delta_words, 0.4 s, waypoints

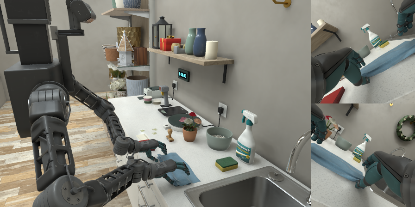R 94 625 801, 55 81 22, 75 -59 29, 65, tips 16 14 128, 21 93 128, 3 94 127, -15 95 124. L 25 630 972, 54 82 21, -76 58 -30, 43, tips 15 -19 124, 22 -76 126, 4 -76 125, -14 -75 122. Base. Camera 1571, 0 33 94, 100 0 0

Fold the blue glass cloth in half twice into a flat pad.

R left 27 up 5 near 10 tipnear 2 tipleft 4 open 31t500463491i500508498m501507499r503506498 L left 25 up 10 near 9 tipnear 2 tipleft 4 open 11t500507500i499497500m501495500r501494499 B500500500
